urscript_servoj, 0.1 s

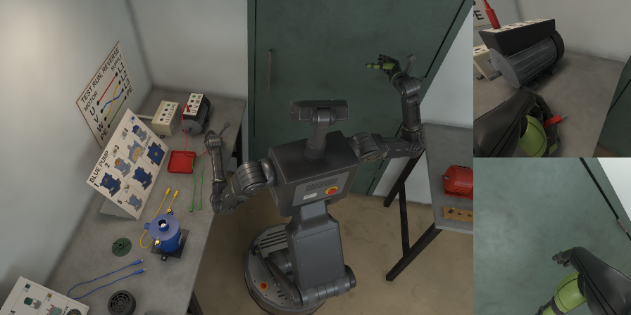R joints 10 61 55 132 66 -91 111, 379 -436 1263, 85 50 -17, 47 -86 -19, 96, tips 15 -12 123, 21 106 124, 4 106 125, -13 107 122, -28 104 102. L joints 13 19 -6 100 19 -66 48, 547 227 797, 21 -46 -86, -89 -46 3, 1, tips 18 -35 106, 18 -58 107, 6 -44 64, -10 -41 57, -21 -40 52. Torso joints 406. Base. Camera -636 445 2220, 59 -15 -80, -29 -96 -3
servoj([0.1785, 1.0642, 0.9675, 2.2970, 1.1576, -1.5806, 1.9427]) # right
rq_move(0) # right
set_thumb([0.015, -0.012, 0.123]) # right
set_index([0.021, 0.106, 0.124]) # right
set_middle([0.004, 0.106, 0.125]) # right
set_ring([-0.013, 0.107, 0.122]) # right
set_little([-0.028, 0.104, 0.102]) # right
servoj([0.2347, 0.3288, -0.1090, 1.7388, 0.3356, -1.1440, 0.8368]) # left
rq_move(253) # left
set_thumb([0.018, -0.035, 0.106]) # left
set_index([0.018, -0.058, 0.107]) # left
set_middle([0.006, -0.044, 0.064]) # left
set_ring([-0.010, -0.041, 0.057]) # left
set_little([-0.021, -0.040, 0.052]) # left
set_torso([0.406])
set_base([0.000, 0.000, 0.0000])

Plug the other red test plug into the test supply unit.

servoj([0.2358, 0.3296, -0.1087, 1.7430, 0.3368, -1.1532, 0.8381]) # left
rq_move(255) # left
set_thumb([0.021, -0.054, 0.094]) # left
set_index([0.023, -0.040, 0.095]) # left
set_middle([0.006, -0.045, 0.063]) # left
set_ring([-0.010, -0.042, 0.056]) # left
set_little([-0.021, -0.040, 0.051]) # left
set_base([0.000, 0.000, 0.0002])
